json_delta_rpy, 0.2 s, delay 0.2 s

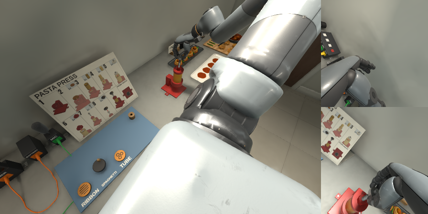R 346 -627 263, 1 1 -100, 100 -6 1, 18, tips 17 29 124, 25 63 124, 6 65 124, -13 42 57. L 474 282 495, 50 -87 4, -82 -45 36, 96, tips 17 13 122, 29 -106 123, 6 -107 125, -18 -107 121. Base. Head -56 55. Camera 90 -59 681, 32 -47 -82, -83 -56 0

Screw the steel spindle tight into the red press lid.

{"right": {"position": {"x": 1.3, "y": -1.2, "z": -0.6}, "rotation": {"roll": 0.1, "pitch": 0.3, "yaw": -22.4}, "grip": 0.04}}
